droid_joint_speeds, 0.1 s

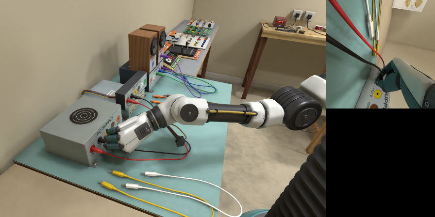R joints 42 -3 57 26 -30 -99, 761 -178 45, 81 -35 -48, 43 90 7, 0, tips 17 40 123, 18 50 125, 7 44 69, -10 41 61, -22 40 55. Torso joints 338. Base. Camera 677 229 464, -13 -80 -59, -99 11 6

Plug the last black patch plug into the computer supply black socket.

[0.01, -0.02, -0.03, -0.01, 0.02, 0.00, 0.96, -0.001, -0.051, 0.010, -0.012, 0.063, 0.001, 0.000, 0.007, 0.013, 0.000, -0.010, 0.012, 0.002, 0.009, 0.013, 0.000, 0.000, 0.000, 0.00]
